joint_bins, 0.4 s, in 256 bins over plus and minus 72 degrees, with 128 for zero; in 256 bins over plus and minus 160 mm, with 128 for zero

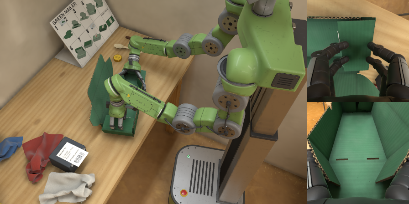R joints 20 20 25 29 103 -127 20, 527 -137 845, -4 89 -45, 100 4 0, 126, tips 18 -82 142, 18 88 137, -18 82 142, -18 -82 142. L joints -10 -9 62 57 56 -143 -22, 509 127 918, 1 1 -100, -4 100 1, 37, tips 18 27 146, 18 -27 146, -18 -28 146, -18 27 146. Torso joints 745. Base. Camera 232 900 2113, 10 -61 -79, -98 -19 2

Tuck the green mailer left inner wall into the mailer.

128 128 128 128 128 128 128 255 128 133 130 128 120 132 128 120 131 128 136 131 132 127 125 130 126 131 122 76 128 127 128 128 132 128 128 130 128 128 125 128 128 128 128 128
